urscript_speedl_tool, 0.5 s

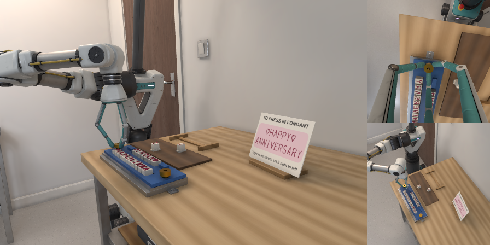R -234 225 845, 0 100 0, 98 0 21, 22, tips 0 -18 199, 15 8 199, -15 9 199. Camera 268, -1 19 98, 100 4 0

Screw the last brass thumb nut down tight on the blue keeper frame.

speedl(in_tool([0.000, 0.000, 0.001, 0.00, 0.00, 0.09]), a=5)
rq_move(211)
set_thumb([0.000, -0.019, 0.004])
set_index([0.021, 0.008, 0.005])
set_middle([-0.018, 0.013, 0.004])
